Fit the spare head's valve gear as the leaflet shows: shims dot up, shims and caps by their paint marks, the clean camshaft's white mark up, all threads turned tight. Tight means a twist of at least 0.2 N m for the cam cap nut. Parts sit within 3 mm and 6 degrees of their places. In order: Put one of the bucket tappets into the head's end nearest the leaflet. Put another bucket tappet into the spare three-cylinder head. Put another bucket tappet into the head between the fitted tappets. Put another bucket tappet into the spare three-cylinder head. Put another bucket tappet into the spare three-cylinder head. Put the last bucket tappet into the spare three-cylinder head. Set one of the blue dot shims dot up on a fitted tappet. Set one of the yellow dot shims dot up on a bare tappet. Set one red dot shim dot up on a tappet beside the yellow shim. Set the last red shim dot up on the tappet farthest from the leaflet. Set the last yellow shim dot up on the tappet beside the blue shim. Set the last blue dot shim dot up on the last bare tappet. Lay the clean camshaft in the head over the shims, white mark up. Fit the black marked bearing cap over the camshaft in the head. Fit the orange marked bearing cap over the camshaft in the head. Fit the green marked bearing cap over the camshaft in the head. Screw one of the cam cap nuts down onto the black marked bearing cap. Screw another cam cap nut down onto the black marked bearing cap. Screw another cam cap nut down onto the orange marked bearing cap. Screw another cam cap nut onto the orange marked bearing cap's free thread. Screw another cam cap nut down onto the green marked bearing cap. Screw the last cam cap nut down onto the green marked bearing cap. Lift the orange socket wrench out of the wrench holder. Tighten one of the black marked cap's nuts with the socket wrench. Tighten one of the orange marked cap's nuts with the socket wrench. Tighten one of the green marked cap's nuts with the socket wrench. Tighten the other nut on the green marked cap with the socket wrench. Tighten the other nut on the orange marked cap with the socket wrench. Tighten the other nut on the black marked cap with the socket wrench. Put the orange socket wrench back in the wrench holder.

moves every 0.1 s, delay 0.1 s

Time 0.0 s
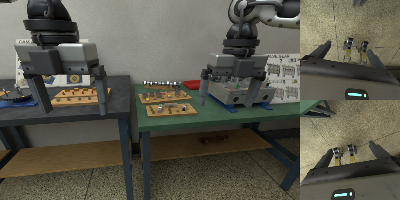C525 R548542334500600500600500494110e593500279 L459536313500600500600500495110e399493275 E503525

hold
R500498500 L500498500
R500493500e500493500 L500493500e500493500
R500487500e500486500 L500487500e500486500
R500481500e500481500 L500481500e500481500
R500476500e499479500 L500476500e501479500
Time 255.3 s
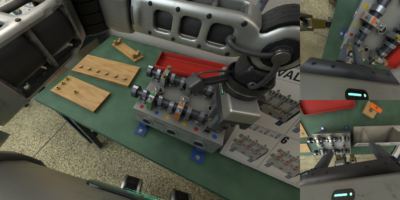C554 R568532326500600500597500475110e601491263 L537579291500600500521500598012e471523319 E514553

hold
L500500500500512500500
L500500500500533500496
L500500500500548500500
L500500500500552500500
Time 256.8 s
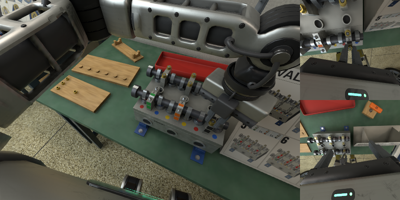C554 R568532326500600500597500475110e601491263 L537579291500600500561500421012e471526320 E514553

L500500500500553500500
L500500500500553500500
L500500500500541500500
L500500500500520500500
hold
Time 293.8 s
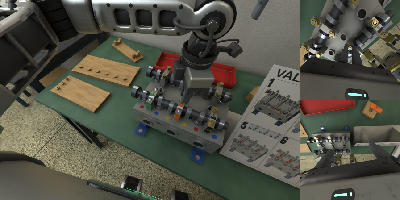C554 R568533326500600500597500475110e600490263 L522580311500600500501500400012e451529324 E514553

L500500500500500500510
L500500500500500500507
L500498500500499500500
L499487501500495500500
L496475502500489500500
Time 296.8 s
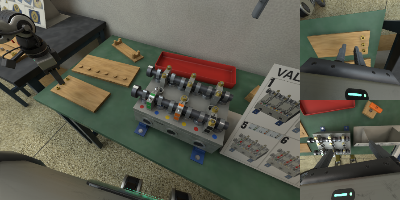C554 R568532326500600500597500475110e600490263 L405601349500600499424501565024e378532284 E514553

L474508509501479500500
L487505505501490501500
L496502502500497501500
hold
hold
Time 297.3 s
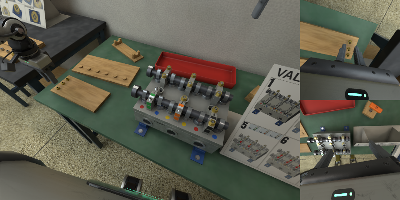C554 R568532326500600500597500475110e600490263 L395604353500600500409500541024e378533284 E514553

L500509500500499500500
L500519499
L500520499500499500500
L500516500
L501512500
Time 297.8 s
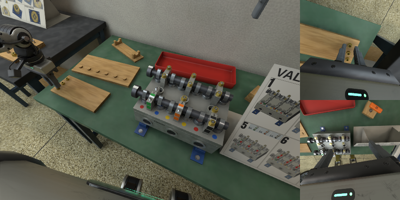C554 R568532326500600500597500475110e600490263 L395611352500600500408500540024e379534285 E514553

L501510500
L500506500
hold
hold
L500500500500499500475
hold
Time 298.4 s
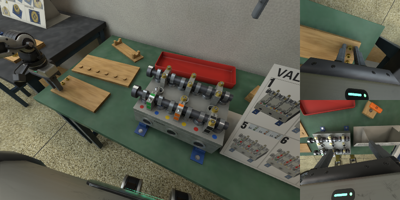C554 R568532326500600500597500475110e600490263 L395615352500600500408500540024e380535286 E514553

hold
hold
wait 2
L503487499
L507474497500498500500
L518466493500495500500
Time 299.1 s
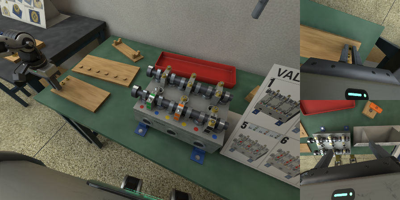C554 R568532326500600500597500475110e600490263 L396613352500600500408500539012e379534286 E514553

L530466487500492500500
L539470484500491500500
L543475482500491500500
L546479481500491499500
L548481481499491499500
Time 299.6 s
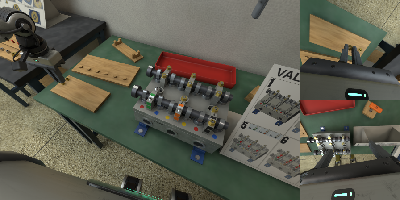C554 R568532326500600500597500475110e600490263 L412596345499600501404499527012e377532283 E514553

L548483480499491500500e506496514
L548484480500491500500
L548484480500491499500
L548484480499491499500
L548484480499491500500
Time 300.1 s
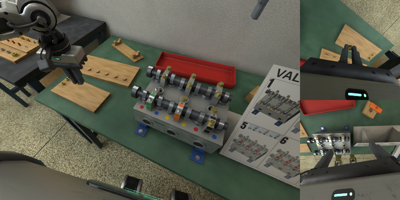C554 R568533326500600500597500475110e600490263 L438587335500600501401500510012e381531290 E514553

Re499500500 L548485480500491500500e522494529
L548485480500491500500e526493530
L548484480499491499500e530491530
L548484481499491499500
L548485480500491500500
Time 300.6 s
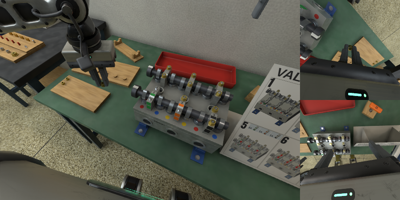C554 R568532326500600500597500475110e600490263 L464578324500600500400500494012e394527305 E514553

L548485480500491500500
L548484480500491499500
L548485481500491499500
L549486480500491499500
L549489480500491500500
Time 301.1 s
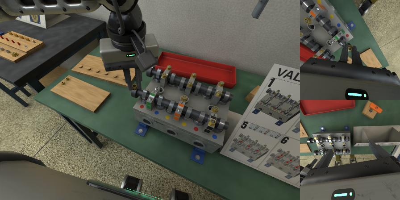C554 R568532326500600500597500475110e600490263 L490570313500600501403500478012e418522319 E514553

L549493480500491500500
L546502481500492499500e549491504
L540510483500492499500e543497501
L525517489500494499500
L511520495499497499500
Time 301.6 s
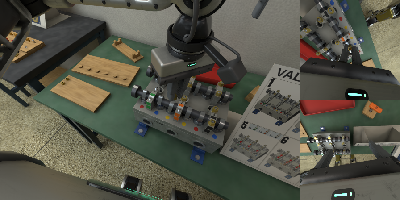C554 R567532326500600500597500475110e600490263 L515568302499600501407500462012e446517323 E514553

L503513499
L501505500500500500500
hold
hold
hold
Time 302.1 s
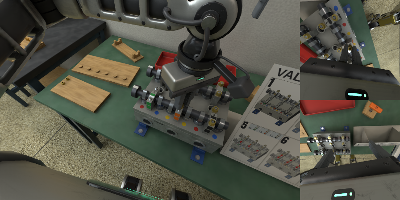C554 R567532326500600500597500475110e600490263 L518574301500600500408500460012e449520324 E514553

L499501500
L499503500
L499505500
L500505501
L500505501
L500504500
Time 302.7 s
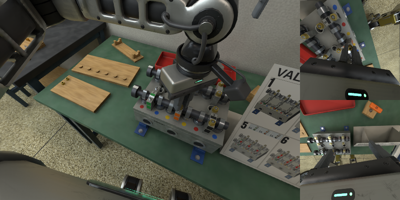C554 R568532326500600500597500475110e600490263 L517576301500600500408500460012e449521324 E514553

L500504500
L500504500
L500504500
hold
L500500500
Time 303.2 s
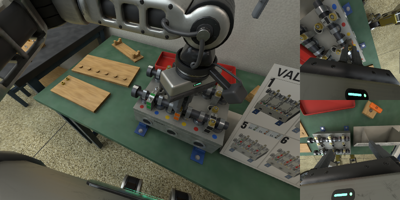C554 R568532326500600500597500475110e600490263 L517578301500600500408500460012e449522324 E514553

hold
L500500500500504500500
L500500500500524500500
L500500500500546500500
L500500500500557500500
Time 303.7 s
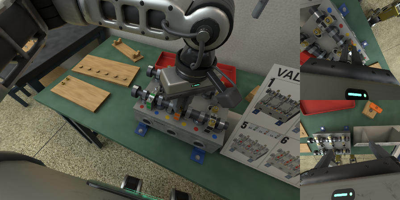C554 R568532326500600500597500475110e600490263 L517578301500600500401500483012e449522324 E514553

L500500500500559500500
L500500500500559500500
L500500500500559500500
L500500500500559500500
L500500500500560500500
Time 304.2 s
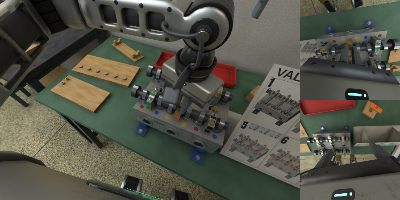C554 R568532326500600500597500475110e600490263 L517578301500600500440500580012e449525324 E514553

L500500500500560500500
L500500500500559500500
L500500500500559500500
L500500500500559500500
L500500500500560500500
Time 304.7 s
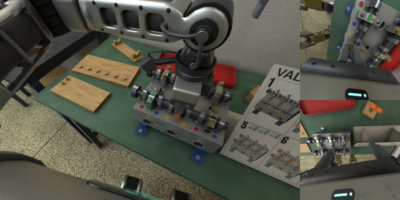C554 R568532326500600500597500475110e600490263 L517578301500600500544500590012e449527324 E514553

L500500500500560500500
L500500500500559500500
L500500500500559500500e500499500
L500500500500559500500
L500500500500559500500
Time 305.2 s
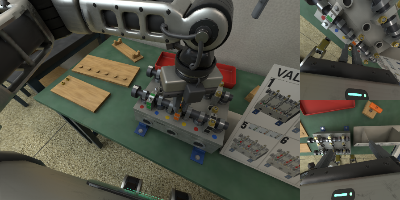C554 R567533326500600500597500475110e600490263 L517578301500600500600500501012e449528324 E514553

L500500500500560500500
L500500500500560500500
L500500500500559500500
L500500500500559500500
L500500500500560500500
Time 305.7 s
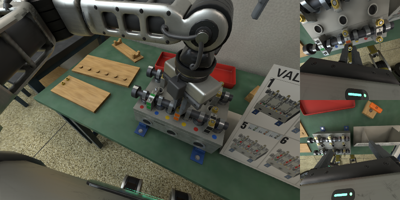C554 R568533326500600500597500475110e600490263 L517579301500600500547500412012e449529324 E514553

L500500500500556500500
L500500500500535500500
L500500500500513500510
L500500500500502500507
L500500500500496500500
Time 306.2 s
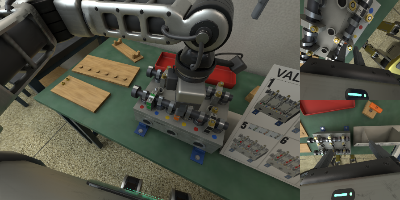C554 R568533326500600500597500475110e600490263 L518579301500600500483500401022e449530324 E514553

L500500500500475500500
L500500500500453500500
L500500500500443500500
L500500500500442500500
L500500500500442500500
